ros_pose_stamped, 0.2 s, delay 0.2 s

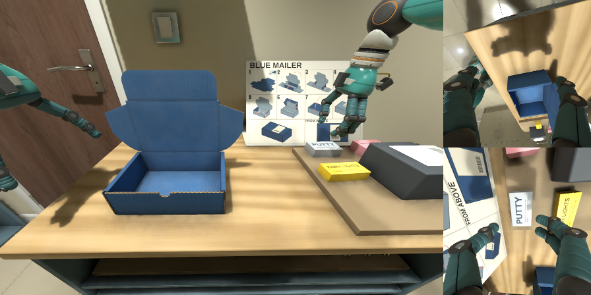R 592 -312 112, 8 8 -99, -100 -2 -8, 62, tips 0 -40 146, 12 39 147, -12 39 147. L 428 306 126, 1 -25 -97, 97 -24 7, 126, tips 0 75 145, 12 -74 147, -12 -74 147. Base. Head 0 31. Camera 198 0 276, 85 0 -52, 0 -100 0
right_pose: {position: {x: 0.5916, y: -0.3123, z: 0.1118}, orientation: {x: -0.713, y: 0.699, z: 0.001, w: 0.056}}
right_gripper: {position: 0.0617}
right_thumb: {thumb_x: 0.0000, thumb_y: -0.0401, thumb_z: 0.1457}
right_index: {index_x: 0.0115, index_y: 0.0389, index_z: 0.1466}
right_middle: {middle_x: -0.0115, middle_y: 0.0386, middle_z: 0.1465}
left_pose: {position: {x: 0.4284, y: 0.3062, z: 0.1258}, orientation: {x: 0.785, y: 0.606, z: -0.074, w: 0.104}}
left_gripper: {position: 0.1261}
left_thumb: {thumb_x: 0.0000, thumb_y: 0.0748, thumb_z: 0.1453}
left_index: {index_x: 0.0115, index_y: -0.0738, index_z: 0.1471}
left_middle: {middle_x: -0.0115, middle_y: -0.0738, middle_z: 0.1467}
base: {forward: 0.0000, left: 0.0000, turn_left: 0.000}
head: {pan: -0.002, tilt: 0.549}

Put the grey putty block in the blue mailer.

right_pose: {position: {x: 0.5859, y: -0.3159, z: 0.0516}, orientation: {x: -0.713, y: 0.699, z: 0.002, w: 0.055}}
right_gripper: {position: 0.0623}
right_thumb: {thumb_x: 0.0000, thumb_y: -0.0404, thumb_z: 0.1457}
right_index: {index_x: 0.0115, index_y: 0.0393, index_z: 0.1467}
right_middle: {middle_x: -0.0115, middle_y: 0.0388, middle_z: 0.1466}
left_pose: {position: {x: 0.4286, y: 0.3059, z: 0.1256}, orientation: {x: 0.785, y: 0.606, z: -0.074, w: 0.104}}
left_gripper: {position: 0.0990}
left_thumb: {thumb_x: 0.0000, thumb_y: 0.0578, thumb_z: 0.1457}
left_index: {index_x: 0.0115, index_y: -0.0554, index_z: 0.1465}
left_middle: {middle_x: -0.0115, middle_y: -0.0548, middle_z: 0.1467}
base: {forward: 0.0000, left: -0.0001, turn_left: 0.000}
head: {pan: 0.000, tilt: 0.548}
